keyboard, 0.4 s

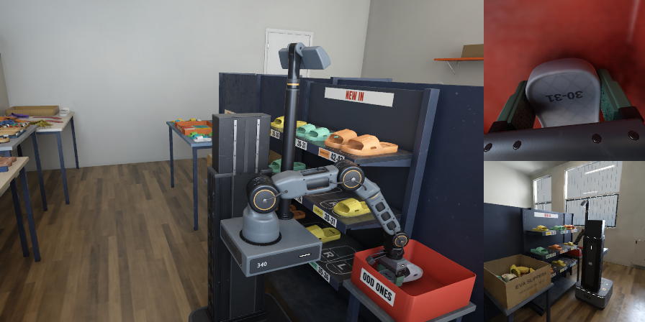R 621 789 1095, 2 100 1, -39 0 92, 73. Base. Camera 1375, 1 27 96, 100 -3 0

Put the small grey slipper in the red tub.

> f2 z20
